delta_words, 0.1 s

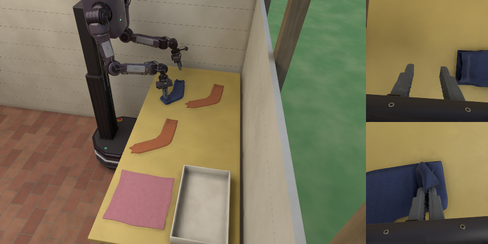R -91 1245 1631, 11 95 -28, -86 -5 -51, 5. L 14 1192 1953, 29 96 -2, -8 0 -100, 41. Base. Camera 1280, 2 68 74, 100 -3 0

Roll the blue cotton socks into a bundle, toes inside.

R right 4 down 4 away 4 ccw 1 open 30 L right 0 B500500500
